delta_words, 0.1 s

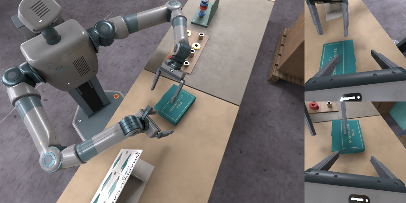R 15 914 364, 52 77 37, 60 -3 -80, 128. L 20 918 530, -38 76 -52, -79 3 61, 128. Base. Camera 1855, -4 88 47, 100 4 0

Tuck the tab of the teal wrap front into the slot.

R right 28 up 22 away 29 tipaway 5 ccw 8 tipleft 5 L down 8 tipaway 1 B500500500
